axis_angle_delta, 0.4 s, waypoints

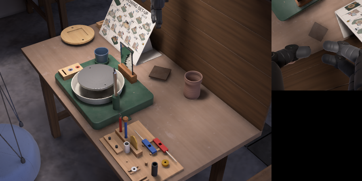R 881 -532 1095, -1 -1 -100, 50 86 -1, 22, tips 0 -23 158, 15 21 160, -15 22 160. Base. Camera -138 -1871 2106, 42 63 -65, 83 -56 0

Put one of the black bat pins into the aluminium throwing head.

position: -8.9 2.2 -2.6; rotation: 0.00 -0.01 1.00 6.2; gripper: 2.2; thumb: 0.0 0.0 0.0; index: 0.0 0.0 -0.1; middle: 0.0 0.0 0.0
base: 0.0 0.0 0.0
